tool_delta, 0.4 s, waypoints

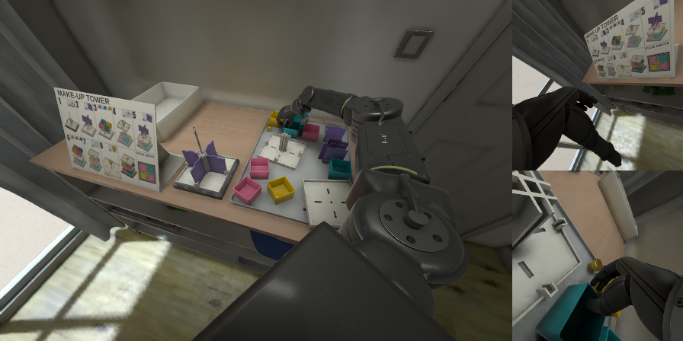R 139 474 701, 13 94 32, -94 1 34, 20, tips 12 23 105, 20 56 105, 5 55 105, -8 34 56, -18 33 50. L -485 279 115, 0 100 0, 61 0 -79, 81, tips 13 10 103, 18 -89 104, 3 -90 105, -11 -90 102, -24 -88 86. Base. Head -38 49. Camera 527, 0 76 66, 100 0 0

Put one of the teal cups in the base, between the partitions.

R502500505500501500499t500502500i500498500m500499500l499500499 L500500500500500500500 B500500500 E500500
